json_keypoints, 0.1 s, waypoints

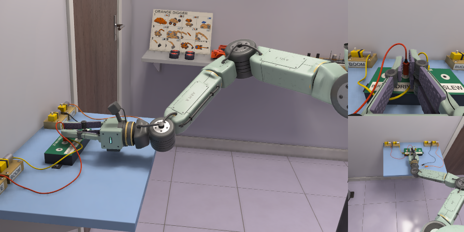R 938 -6 64, 100 1 -6, 1 -100 2, 10. Camera 620 812 459, 5 -93 -37, -100 -8 6
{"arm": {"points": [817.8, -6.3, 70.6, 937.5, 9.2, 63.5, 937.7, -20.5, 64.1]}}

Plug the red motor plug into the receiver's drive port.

{"arm": {"points": [817.9, -6.3, 61.3, 937.6, 4.4, 54.4, 937.8, -15.6, 54.8]}}
